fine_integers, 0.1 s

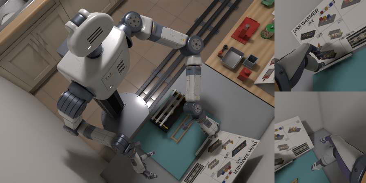R 471 -245 206, 57 42 -70, 57 -82 -2, 96, tips 15 -11 123, 23 104 125, 7 105 125, -10 40 66, -22 39 60. L 646 57 125, 23 -7 -97, -96 11 -24, 15, tips 14 -32 124, 23 -62 125, 7 -62 125, -10 -40 66, -22 -40 59. Base. Camera 510 -263 1421, -25 24 -94, 84 54 -9
47142,-24467,20588,-25654,-7978,-10617,9600,1484,-1086,12339,2334,10398,12489,657,10472,12544,-1009,4047,6606,-2151,3865,5965,64626,5688,12490,-19951,22374,-3198,1496,1442,-3183,12420,2347,-6154,12510,665,-6205,12491,-981,-3996,6608,-2168,-3954,5945,0,0,0

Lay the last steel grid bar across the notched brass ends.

47128,-24462,20668,-25644,-7990,-10625,9600,1484,-1107,12389,2329,10405,12519,661,10486,12543,-1012,4055,6616,-2127,3862,5968,65755,5650,7996,-19898,22263,-3379,1454,1456,-3120,12418,2345,-6158,12508,668,-6209,12488,-985,-4012,6548,-2082,-3953,5960,3,19,-2
